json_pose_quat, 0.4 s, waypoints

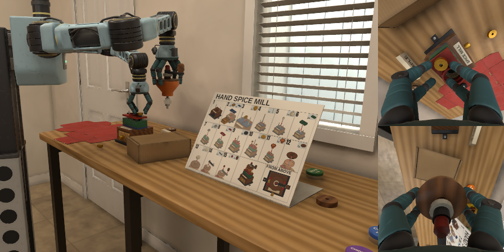R 490 -158 301, 0 0 -100, 92 39 0, 76, tips 19 -45 131, 19 47 131, -19 47 131, -19 -45 131. L 427 73 153, 3 8 -100, -96 29 0, 31, tips 19 23 131, 19 -24 131, -19 -18 130, -19 18 130. Base. Camera 148 -1403 406, 32 92 -21, 95 -33 1
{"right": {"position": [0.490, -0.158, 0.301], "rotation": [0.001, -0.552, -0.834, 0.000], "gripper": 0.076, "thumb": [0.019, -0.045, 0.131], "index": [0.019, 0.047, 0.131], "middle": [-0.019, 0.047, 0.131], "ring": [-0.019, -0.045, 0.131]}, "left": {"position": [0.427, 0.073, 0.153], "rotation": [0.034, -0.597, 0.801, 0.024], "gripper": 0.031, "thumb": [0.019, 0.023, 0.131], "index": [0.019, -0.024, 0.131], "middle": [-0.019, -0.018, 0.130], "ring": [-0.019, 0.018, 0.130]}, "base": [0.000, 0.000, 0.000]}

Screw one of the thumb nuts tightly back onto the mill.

{"right": {"position": [0.490, -0.158, 0.303], "rotation": [0.000, -0.552, -0.834, 0.001], "gripper": 0.061, "thumb": [0.018, -0.017, 0.128], "index": [0.026, 0.004, 0.122], "middle": [-0.012, 0.005, 0.122], "ring": [-0.015, -0.005, 0.122]}, "left": {"position": [0.407, 0.068, 0.154], "rotation": [0.016, -0.938, 0.345, 0.039], "gripper": 0.030, "index": [0.019, -0.023, 0.131], "middle": [-0.019, -0.021, 0.131], "ring": [-0.019, 0.021, 0.131]}}
